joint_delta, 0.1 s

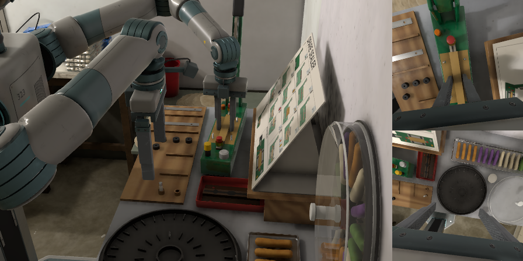R joints 118 47 -89 114 -64 101 -110, 496 -232 292, 0 0 -100, 0 -100 0, 128. L joints 106 40 -113 100 -80 76 -41, 622 240 76, 0 0 -100, 99 -12 0, 30. Torso joints 663. Base. Camera 689 -1047 870, -10 84 -53, 99 10 -3

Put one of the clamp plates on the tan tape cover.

L506501503500505506498500
